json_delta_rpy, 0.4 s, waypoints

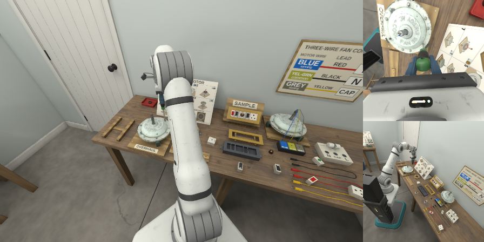R 643 -211 221, 2 -1 -100, 84 -55 2, 31. Base. Head -35 43. Camera -9 103 706, 60 -42 -68, -57 -82 0

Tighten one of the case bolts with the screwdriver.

{"arm": {"position": {"x": 2.0, "y": -1.0, "z": -4.3}, "rotation": {"roll": 0.7, "pitch": 0.8, "yaw": -57.0}, "grip": 0.20}, "base": {"forward": -0.3, "left": 0.0, "turn_left": 0.0}}
